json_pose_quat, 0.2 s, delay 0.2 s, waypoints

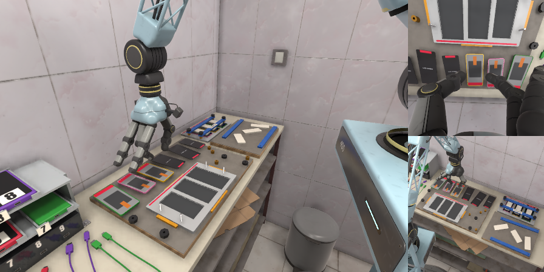R 655 -65 121, -2 0 -100, 17 98 0, 43, tips 0 -34 176, 30 122 159, 0 31 178, -30 122 159. Camera 309 418 447, 33 -84 -43, -93 -37 1
{"arm": {"position": [0.655, -0.065, 0.121], "rotation": [0.008, -0.088, -0.996, 0.000], "gripper": 0.043, "thumb": [0.000, -0.034, 0.176], "index": [0.030, 0.122, 0.159], "middle": [0.000, 0.031, 0.178], "ring": [-0.030, 0.122, 0.159]}}

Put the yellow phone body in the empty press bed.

{"arm": {"position": [0.692, -0.072, 0.076], "rotation": [0.003, -0.086, -0.996, 0.000], "index": [0.030, 0.126, 0.155], "middle": [0.000, 0.032, 0.178], "ring": [-0.030, 0.126, 0.155]}}
